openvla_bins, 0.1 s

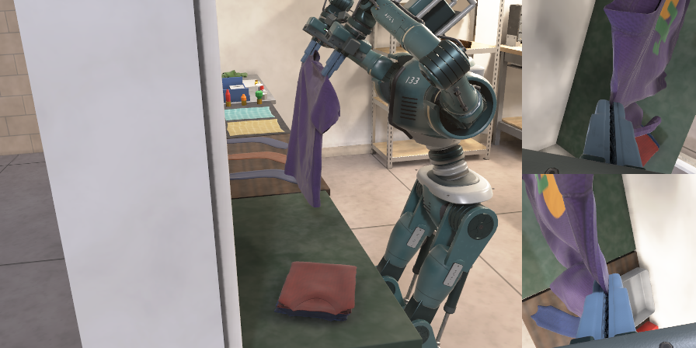R 141 -358 1690, -52 84 17, -84 -47 -27, 2. L 177 -271 1437, -52 75 41, 85 40 34, 2. Base. Camera 1555, -5 -94 -34

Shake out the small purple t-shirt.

128 128 128 128 128 128 0 128 128 128 128 128 128 1 128 128 128
